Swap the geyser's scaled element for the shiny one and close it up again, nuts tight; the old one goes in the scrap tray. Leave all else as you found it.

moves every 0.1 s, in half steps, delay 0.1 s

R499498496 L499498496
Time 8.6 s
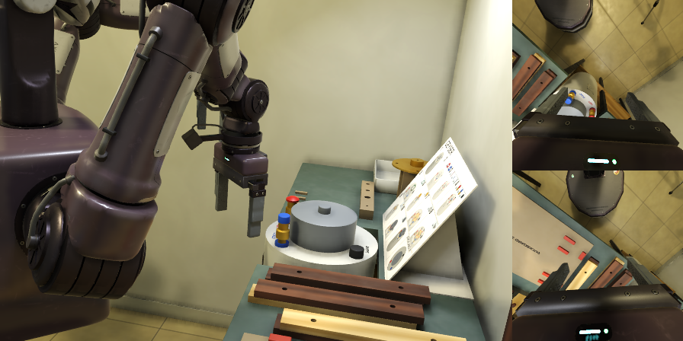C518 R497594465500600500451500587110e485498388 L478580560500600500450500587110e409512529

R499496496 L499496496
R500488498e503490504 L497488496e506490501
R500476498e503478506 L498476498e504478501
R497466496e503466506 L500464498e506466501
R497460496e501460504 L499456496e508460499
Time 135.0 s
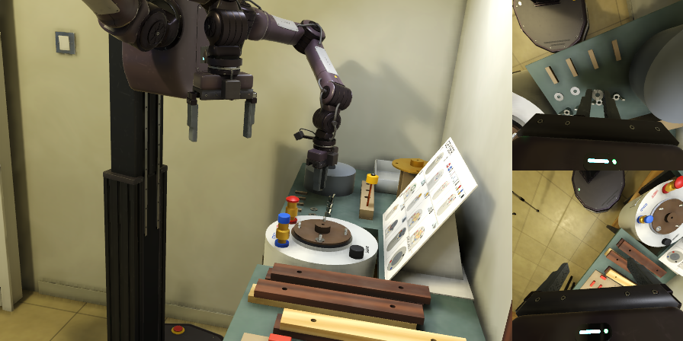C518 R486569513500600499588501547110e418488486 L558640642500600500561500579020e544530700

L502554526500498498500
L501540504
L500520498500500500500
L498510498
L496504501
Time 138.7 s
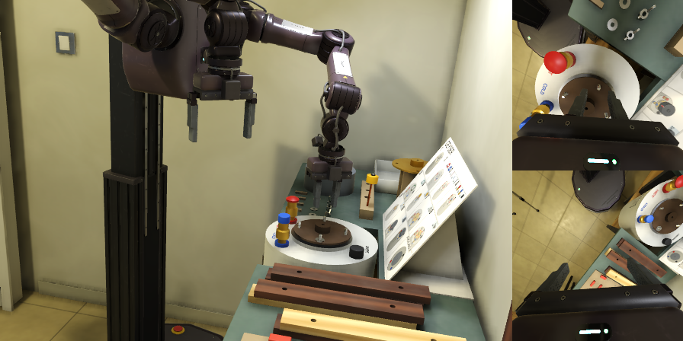C518 R486570512500600499588501547110e418488486 L553630578499600501598500520038e559532648

L478500402500526498500
L480500402500528500500
L482510420498522500500
L489532453498512498500
L496544484498506500500
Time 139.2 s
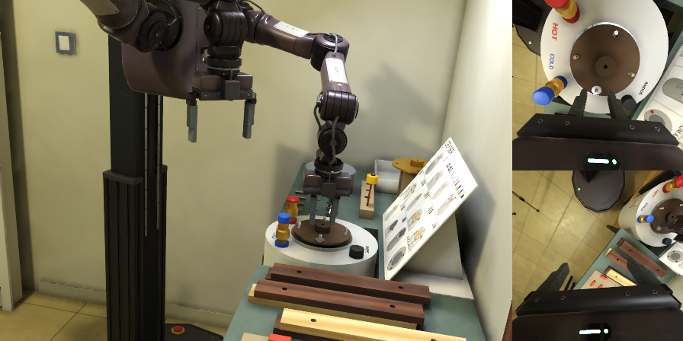C518 R486570512500600499588501547110e418488486 L548632552500600500600500498038e552534622

L500538500
L501528504
L498520502500500498500
L498512502
Le497496492
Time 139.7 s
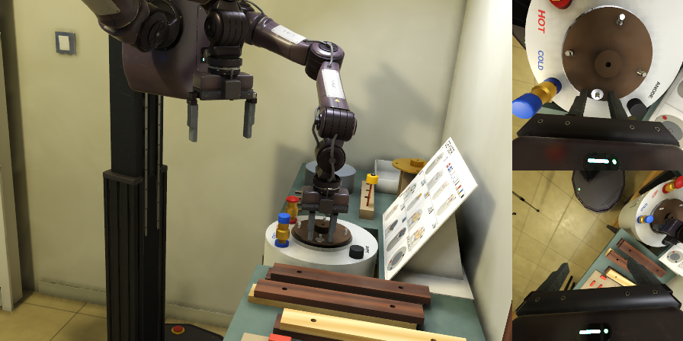C518 R486570513500600499588501547110e419488486 L548641551500600500600500496038e548539617

hold
hold
L500500502500500500462
hold
hold
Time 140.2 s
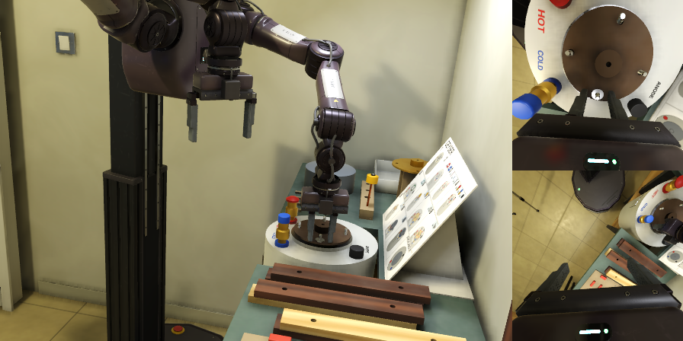C518 R486570512500600499588501547110e419488486 L548641551500600501600500496038e548538617

hold
L499500504
hold
hold
hold
L501494504
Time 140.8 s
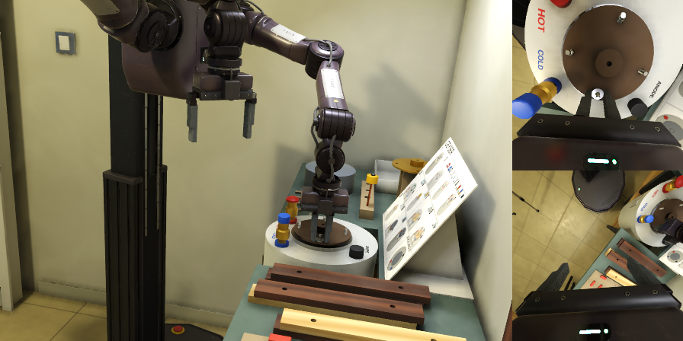C518 R486570512500600499588501547110e418488486 L548641551500600500600500496021e548538617

L501488504
L499480504
L499470506
L500456516
L503448532
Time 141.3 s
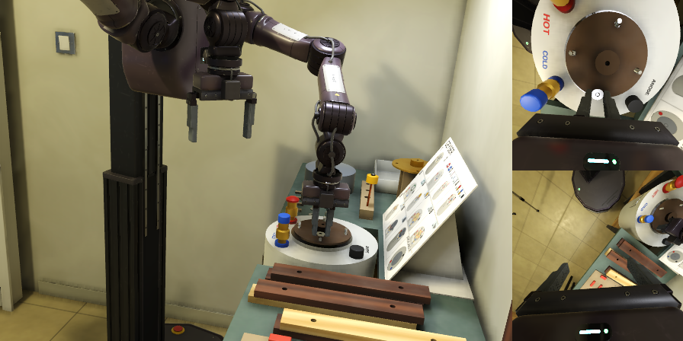C518 R486570512500600499588501547110e418488486 L548636551500600500600500496021e549536618

L509464565
L514486595
L516498609e532490596
L516500609e524488596
L514500607e516490599
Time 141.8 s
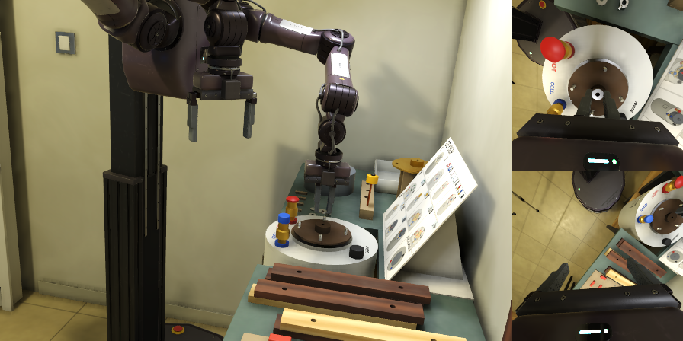C518 R486569513500600499588501547110e418488486 L552630573500600500600500496020e558531638

L514500607e510488596
L513504605500500500500e502488597
L509510606e494494596
L508516608e487494591
L505522606
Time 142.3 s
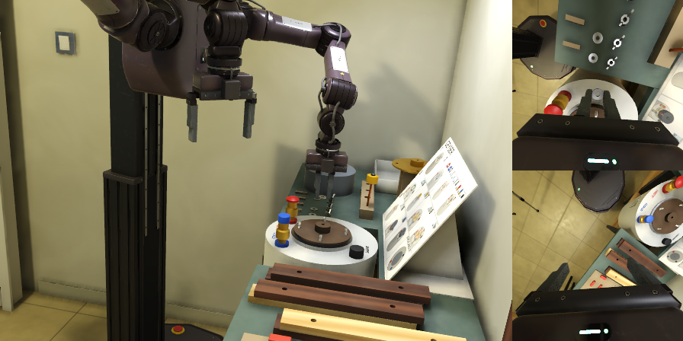C518 R486570512500600499588501547110e418488486 L555632602500600500600500496020e559528666

L505526604
L503530603
L500534601
L501538593
L501548563
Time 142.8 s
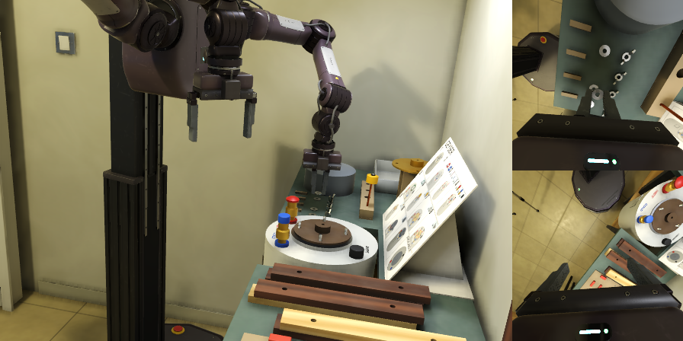C518 R486569513500600499588501547110e418488486 L556640631500600500600500496020e551528690

L502554526e501514494
L501542506
L498522498
L498510498
L498504500
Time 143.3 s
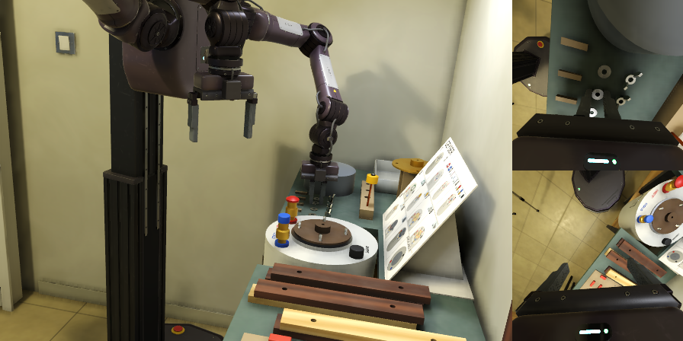C518 R486570512500600499588501547110e419488486 L556651636500600500600500496020e549531692

hold
hold
hold
hold
L498500500500500500518
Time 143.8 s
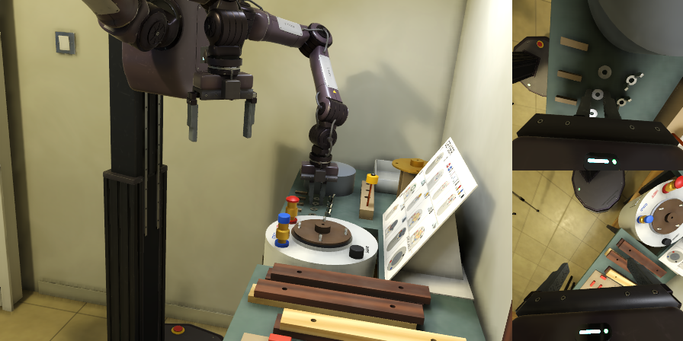C518 R486569513500600499588501547110e419488486 L556651636500600500600500496020e549531692

hold
hold
hold
hold
hold
L500494500
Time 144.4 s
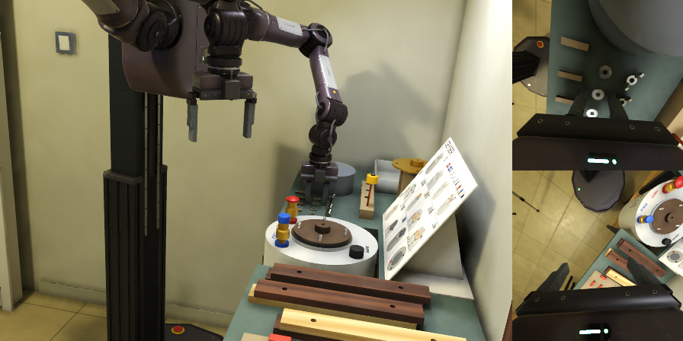C518 R486569513500600499588501547110e419488486 L556651636500600500600500496038e549532692

L500484500
L498476500
L496470503
L498460498500506500519
L499448492500516500500
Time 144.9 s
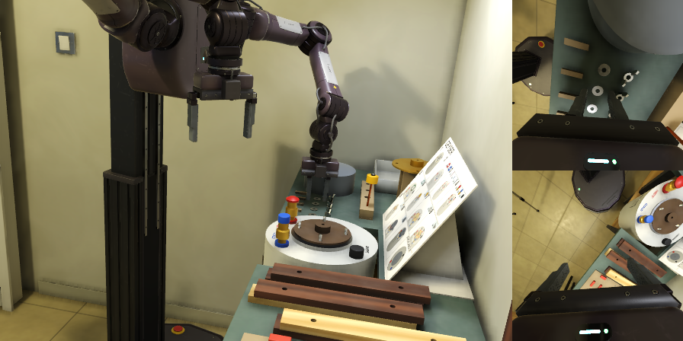C518 R486569513500600499588501547110e418488486 L556647636500600500600500496038e548530694

L500446470500524500500
L497460438500530500500
L498470415500534500500e540494428
L499474407502534500500e542494411
L498476405502534500500e536496412
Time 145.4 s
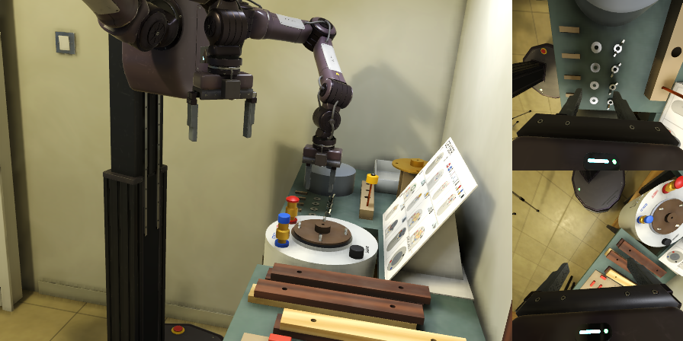C518 R486569513500600499588501547110e419488486 L556635624500600499596500472057e553526687

L494478404500534500500e528498413
L495480408500534500500e521498410
L493484408500534500500e515498409
L488490407498534500500e509498408
L486494405498534500500
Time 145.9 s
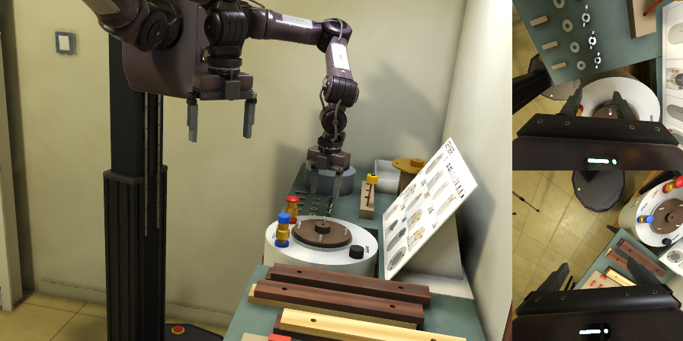C518 R486569513500600499588501547110e418488486 L556629597500600501582500443057e560525662

L484498405500534500500
L485498407500532498500
L486498417500530498500
L487498435498524500500
L490500461498514500500
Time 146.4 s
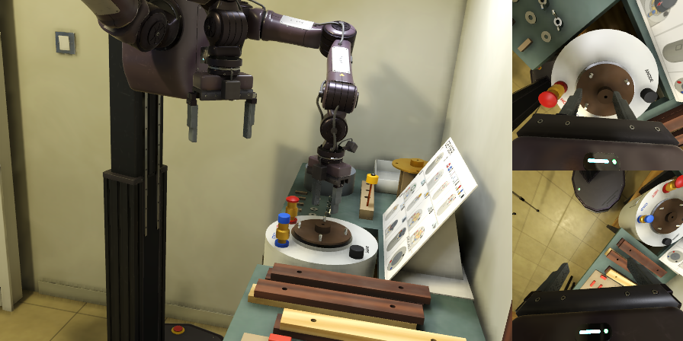C518 R486570512500600499588501547110e418488486 L552629571500600501560500420057e558526637

L496500486
L500498500500502500500
L501498504
hold
L501510504
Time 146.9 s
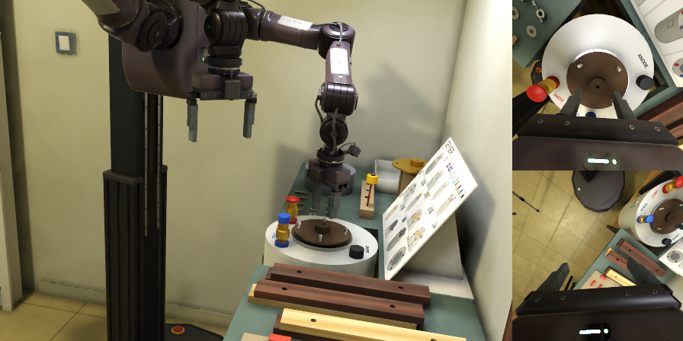C518 R486569513500600499588501547110e419488486 L551629566500600500554501416057e557526631

L501530504
L501542506
L501540504e492520489
L500532502e492514489
L499522504e495510491
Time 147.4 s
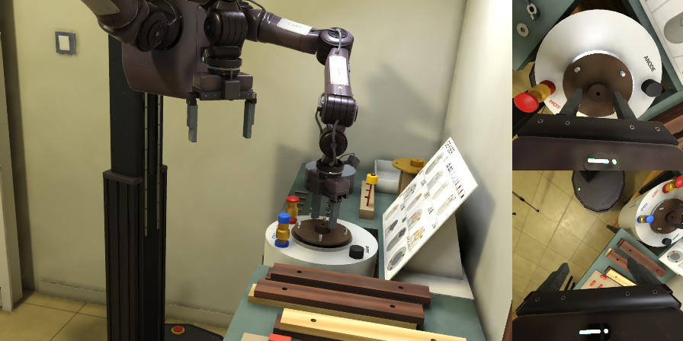C518 R486570512500600499588501547110e418488486 L552637566500600500554501416057e556530630

L498514502
L498506502
hold
L501500504500500498460
L501500504500500500460
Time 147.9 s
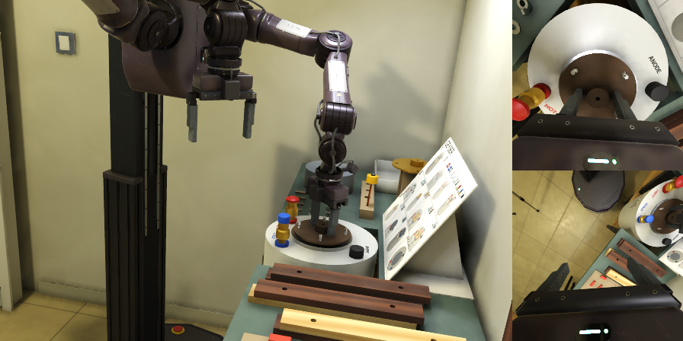C518 R486570512500600499588501547110e418488486 L552641566500600500554501416057e555532629

L498498502498500500460
hold
L500498502500500500460
L500498502500500500490
L500498502500500500490
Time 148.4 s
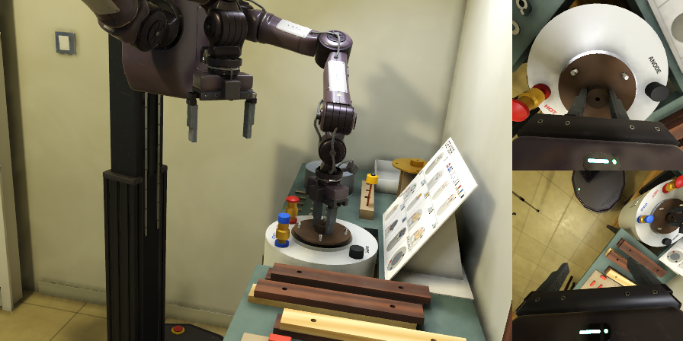C518 R486570512500600499588501547110e418488486 L552641566500600500554500416040e555532629

L500498502500500500490
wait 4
L498492502
L498486502
L500476502
L498470502
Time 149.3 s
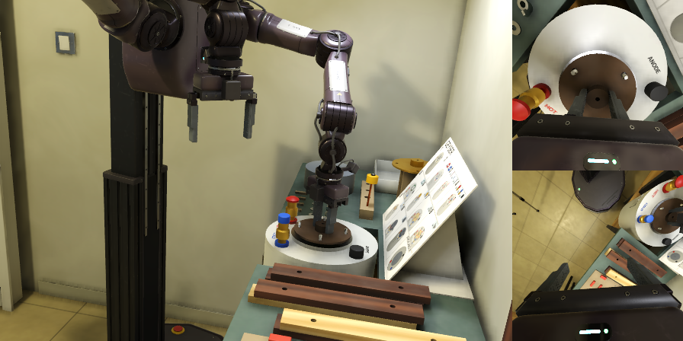C518 R486570512500600499588501547110e418488486 L552640566500600500554500416040e555532630

L498476502
L498482502
hold
hold
L498464502
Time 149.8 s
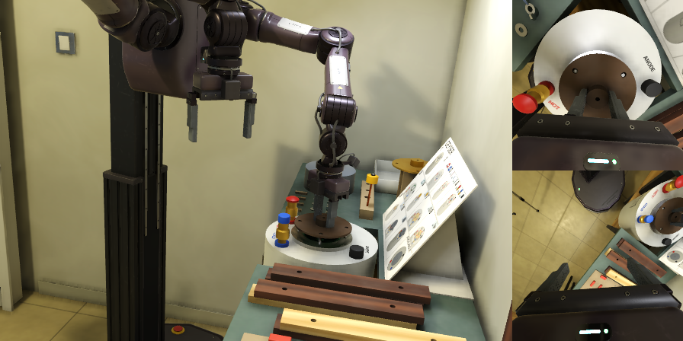C518 R486570512500600499588501547110e418488486 L552636566500600500554500416040e556530630

L498430502
L498410502
L496404503
Re506496501 L498398502e503434506
L500398502e495410497
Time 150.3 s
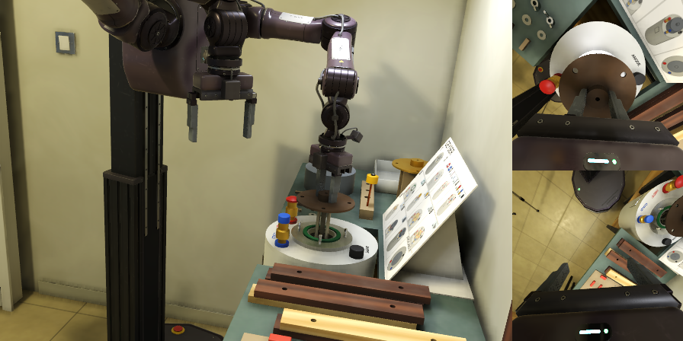C518 R486570512500600499588501547110e418488486 L552617566500600500554500416040e558521634

L498400502e492410501
L499402508e489418510
L507416533e492428531
L515438564500502498500e501452561
L521468590501504496500e505474578
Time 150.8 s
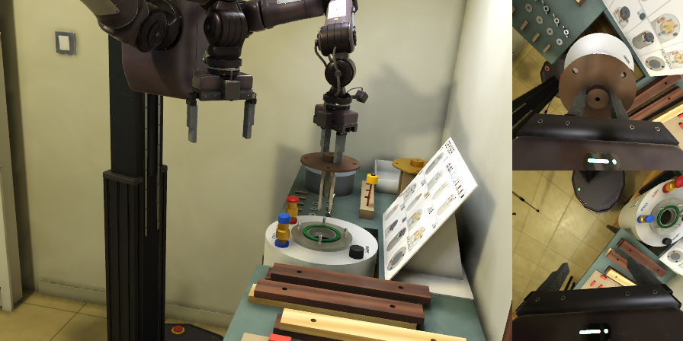C518 R486570512500600499588501547110e418488486 L553593570500600500554500416040e557498638

L525490603501504496500e504490586
L526500607502504498500e501498591
L525502605502504498500e495502592
L525502603502504498500e489504593
L523500604501504496500e483508589
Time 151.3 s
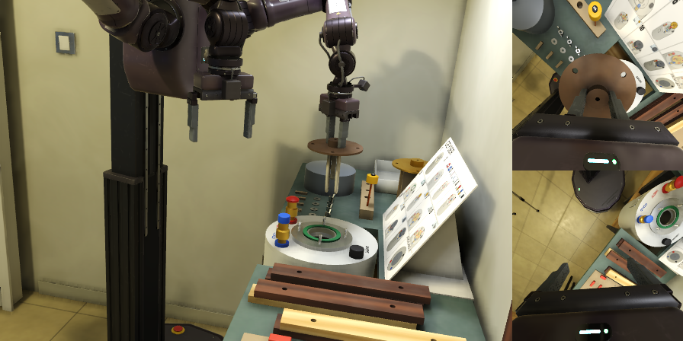C518 R486570513500600499588501547110e418488486 L560592598503600501550499413040e557495664

L525500603501504496500e477512590
L529500603501504496500e470516587
L535498602503504493500e465516582
L541498599503504492500e461520578
L548496596504506487500e460526571
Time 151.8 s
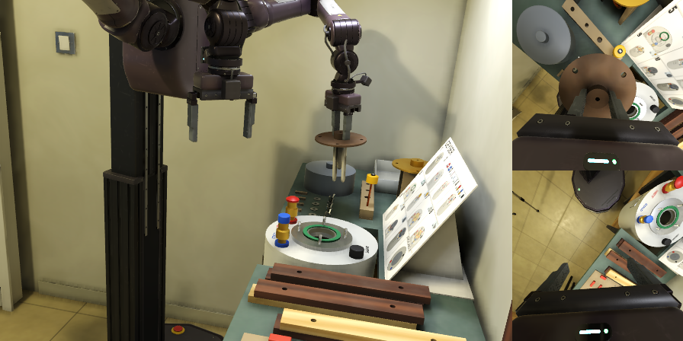C518 R486569513500600499588501547110e418488486 L569593627508600503546498411040e549499690

L554494595508506483500
L558492591508506483500
L559492588508506483500
L565494588507506481500
L567498585507506481500
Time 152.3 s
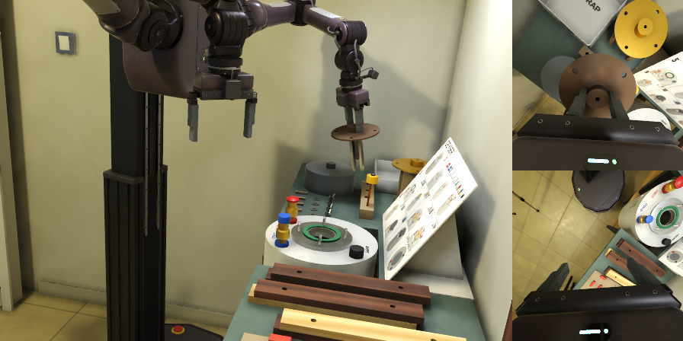C518 R486569513500600499588501547110e418488486 L585594653523597507540497408040e536508709

L571500583509506478500
L574502578511506476500
L577506574511504476500
L581508569510504474500
L584510567510504474500
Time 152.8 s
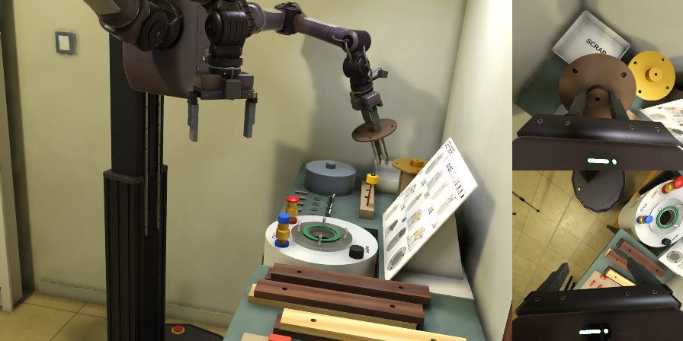C518 R486569513500600499588501547110e418488486 L605597675542590514534498406040e526517717

L584512565510504472500
L577520556512504470500
L565530547512504468500
L551536531511502466500e517504490
Re504498499 L535540517511500464500e526512484
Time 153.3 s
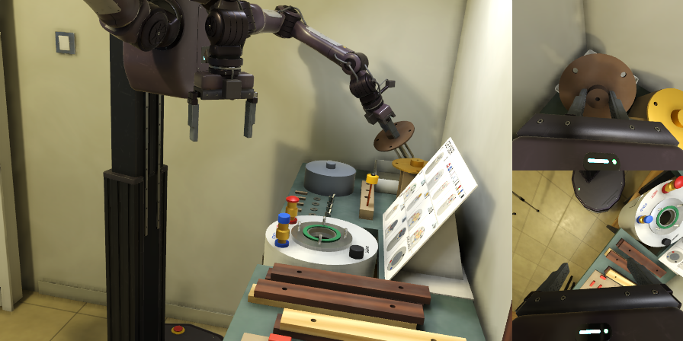C518 R486569513500600499588501547110e418488486 L626606692564574521531500405040e524519718

L525544506511500462500e531518477
L521552503510500460500e542528466
L514554500510500468500e550540456
L513548494506500473500e548548453
L507548493503500479500e538552456
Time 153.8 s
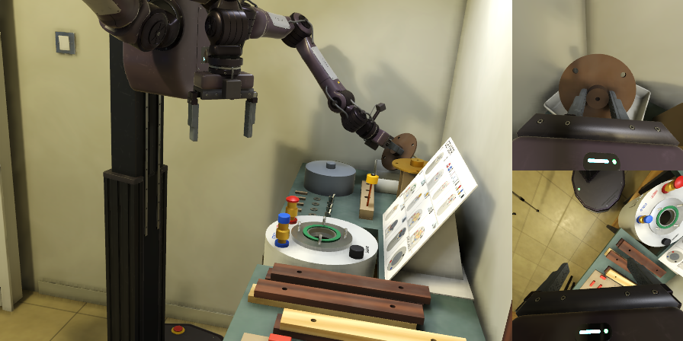C518 R486569513500600499588501547110e418488486 L632622696583549527531501405040e533525712

L505544491500502488500e529544461
L501528492e520532473
L497512494499500496500
L495510495500500500500
L497506496
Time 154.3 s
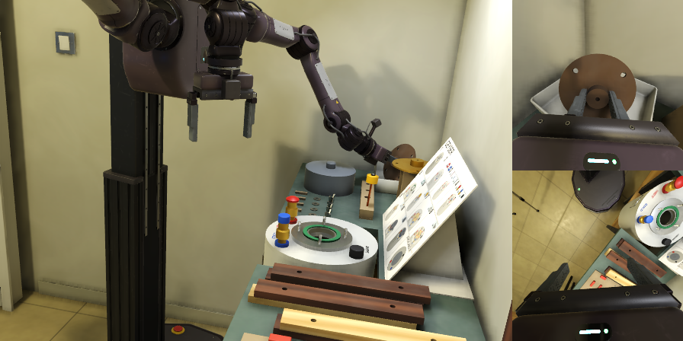C518 R486569513500600499588501547110e418488486 L634631695586542528531500405040e539534704

L500502498
hold
hold
hold
L498498498500500500520
hold
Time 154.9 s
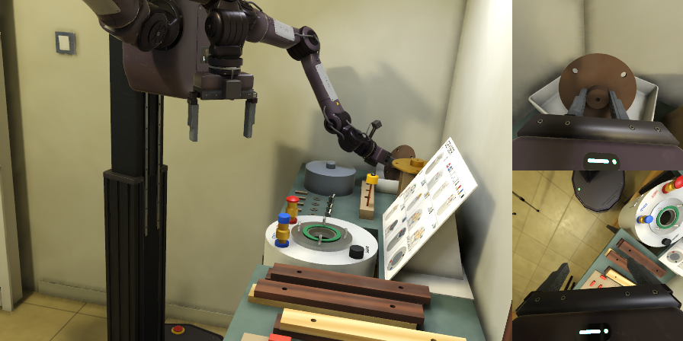C518 R486569513500600499588501547110e418488486 L634632695586542528531500405040e540535703

hold
hold
hold
hold
L492496499
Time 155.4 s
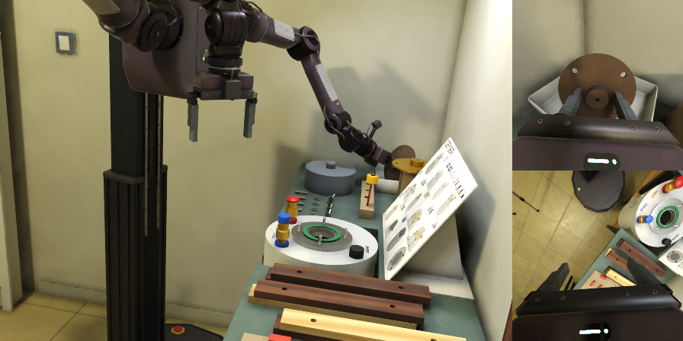C518 R486569513500600499588501547110e419488486 L634632695586542528531500405060e540535703

L483492496
L475486494
L468482490
L466470489499500504500
L468448488496500513500
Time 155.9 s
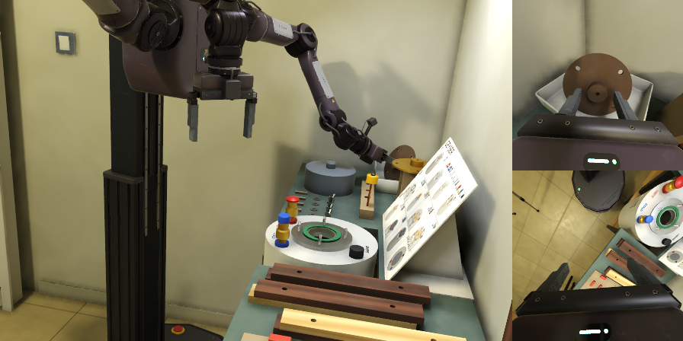C518 R486569513500600499588501547110e419488486 L628629693586543528530500405060e538533706

L479436483491498522500
L492446475486496528500
L502454471485496533500
L506458469485494533500
L507460467483492533500
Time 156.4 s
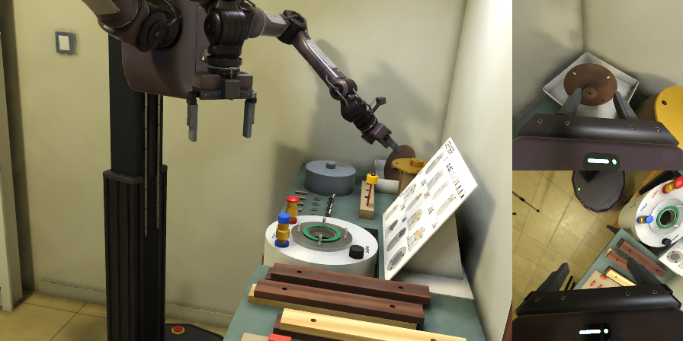C518 R486569513500600499588501547110e419488486 L626615687572565523533497406060e529523715

L505460467483492533500
L503462463485494535500
L504468457485494535500
L504472447485492533500
L506476432487492534500
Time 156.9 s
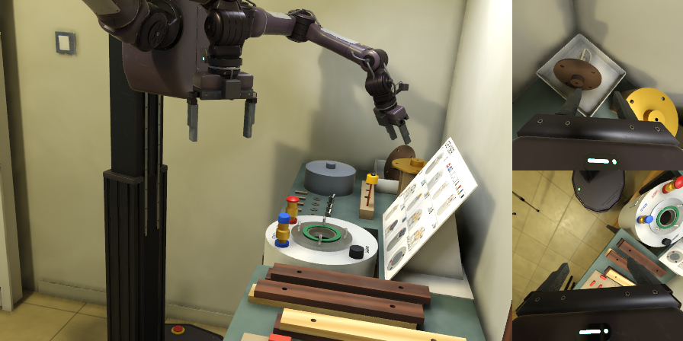C518 R486569513500600499588501547110e419488486 L628606676547587515541493409060e536521709

L507482422489492534500e570492413
L506486416489490534500
L506488416488490532500
L502490417488492532500
L502490427490494530500e543490362
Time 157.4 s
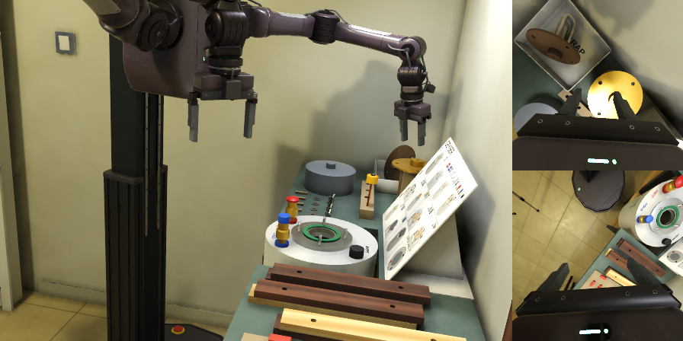C518 R486570513500600499588501547110e418488486 L631602654516599506550497414060e553520686

L502492443491494523500e531492362
L502488459494494515500e516502374
L499492478e507504420
hold
hold
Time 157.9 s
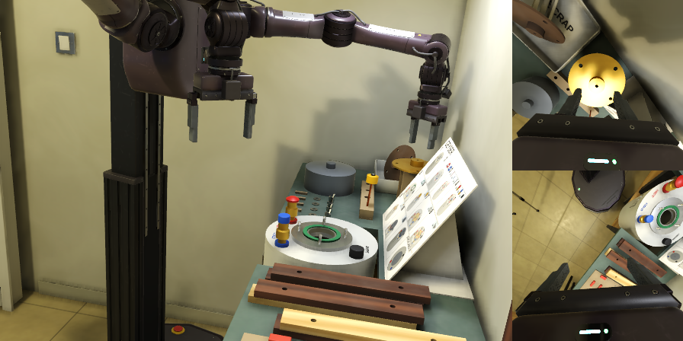C518 R486570512500600499588501547110e418488486 L632600641500600500554500416060e561519657

hold
hold
hold
L492500501
L488500502
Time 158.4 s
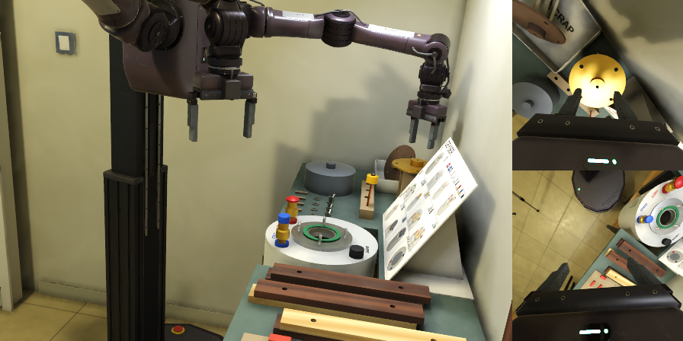C518 R486569513500600499588501547110e418488486 L632600642500600500554500416060e561519656

L490498501498500500500
L492498503
hold
hold
L494518499
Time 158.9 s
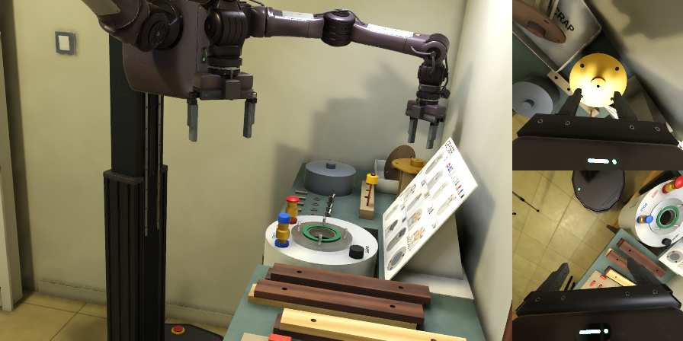C518 R486569513500600499588501547110e418488486 L632600642500600500554500416060e561518659

L492538497
L492544499e500520486
L494540501e500516484
L494536501e499520480
L494530501e499522478
